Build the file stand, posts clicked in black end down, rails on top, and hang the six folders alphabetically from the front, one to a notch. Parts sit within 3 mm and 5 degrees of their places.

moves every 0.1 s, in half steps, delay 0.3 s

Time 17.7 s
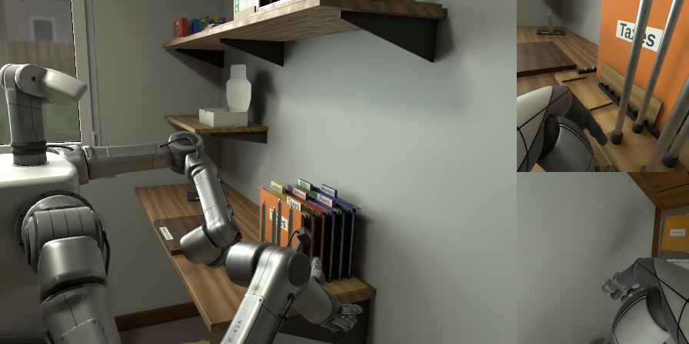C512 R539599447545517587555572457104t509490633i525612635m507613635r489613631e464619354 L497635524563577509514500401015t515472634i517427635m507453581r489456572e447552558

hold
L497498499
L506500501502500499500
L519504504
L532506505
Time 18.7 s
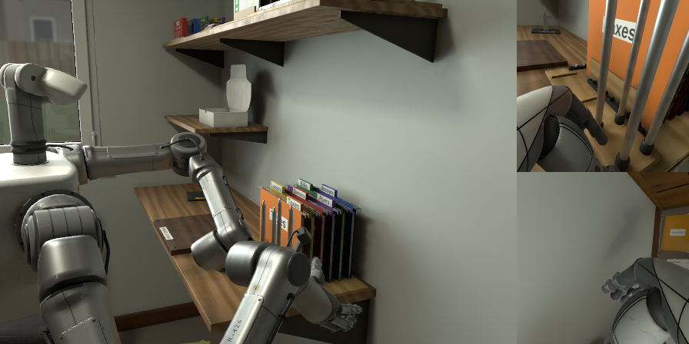C512 R539599447545517587555572457104t509490633i525612635m507613635r489613631e464619354 L506637522563577509514501401015t515472634i517427635m507453581r489456572e448554555

Lt501496500i500504500
Lt501496500i500504500
Lt501496500i500505500
Lt500496500i500505500
Lt501496500i501505500
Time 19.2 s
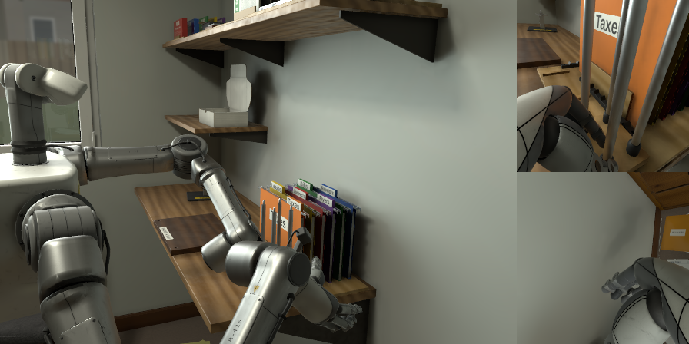C512 R539599447545517587555571457104t509490633i525612635m507613635r489613631e464619354 L510638523564577509514500401004t516464634i517433635m507453580r489456572e449555554

Lt500494498i501506498m500500499
Lt502481492i503518492m500500497r500500497
Lt504470485i506529485m500500496
Lt504467484i506531484r500500497
L496496501t503468484m500500497r500500497
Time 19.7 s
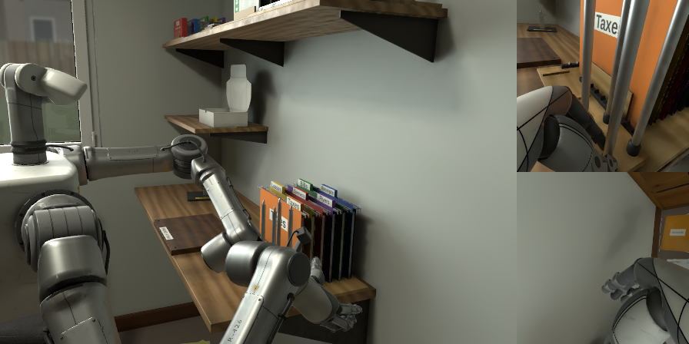C512 R539599447545517587555571457104t509490633i525612635m507613635r489613631e464619354 L510638523564577509514500401000t517461635i517437636m507453580r489456571e449555554

Lt503468485i506531484m500500497r500500497
L497498502t504468485m500500497r500500497
Lt504469485m500500497r500499497
Lt504468484m500500497r500499497
L496494501t504468484m500500497r500499497
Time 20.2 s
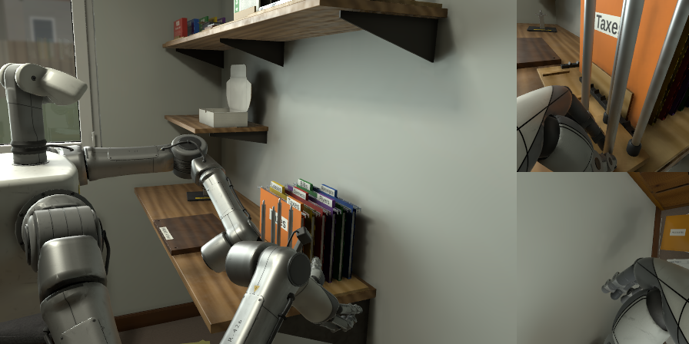C512 R539599447545517587555571457104t509490633i525612635m507613635r489613631e464619354 L510638523564577509514500401000t517459634i518438635m507453575r489456566e449555554

L496480501t504468485m500500497r500499497
L493464500t504469485m500500497
L481454501t504469485m500499497r500499498
L466450504500496500500t504469485r500499499
L445460518501484497500t504468485
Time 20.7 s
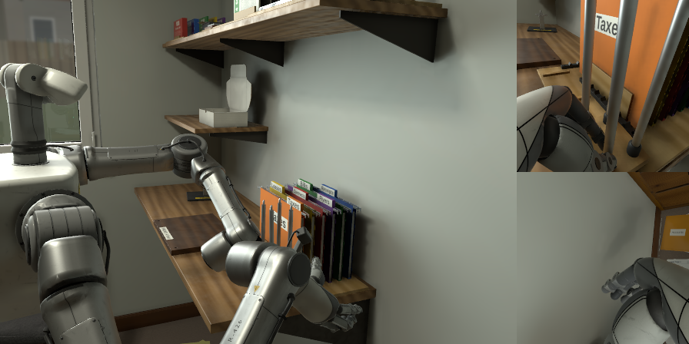C512 R539599447545517587555572457104t509490633i525612635m507613635r489613631e464619354 L509636523564577509514500401000t517459634i518438635m507452570r489455561e448552555

L431474540503470493500t504468485e494468502
L432488563502466492500t504469485e492452498
L440494582501468494500t504469485e483464521
L448496594501474497500t504469485
L453498602500478500500t504468485
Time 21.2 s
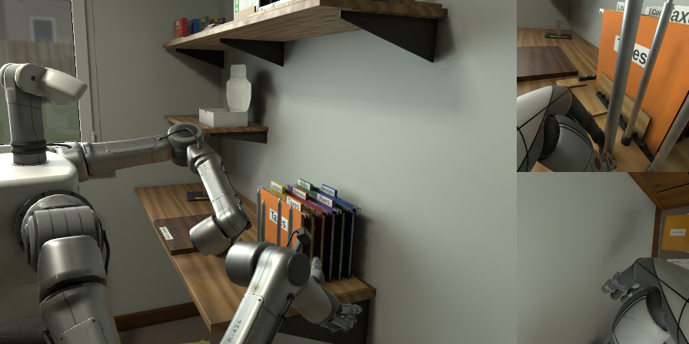C512 R539599447545517587555571457104t509490633i525612635m507613635r489613631e464619354 L497626529564574518527500404000t517459634i518438635m507452568r489454560e446542558

L461498606500482500500t504468485
L466498606500486500500t504469485
L467498605500488500500t504469485
L467498605501488502500t504469485
L468498606499490503500t504469485
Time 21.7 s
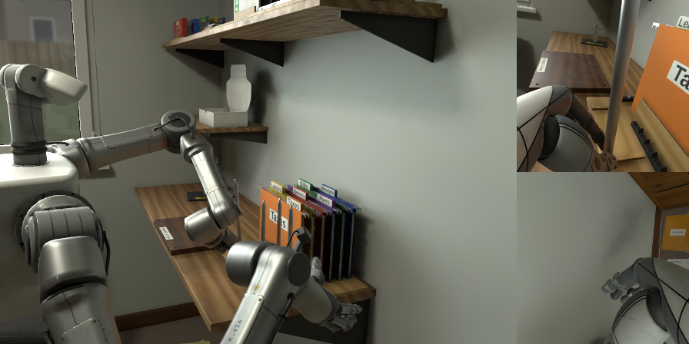C512 R539599447545517587555571457104t509490633i525612635m507613635r489613631e464619354 L486626555561573531546499411000t517459634i518438635m507452568r489454560e435538574

L468498606498490501500t504469485
L468496606500490500500t504468485
L470496605500490500500t504469485
L470496605501490502500t504469485
L470498605501490502500t504469485
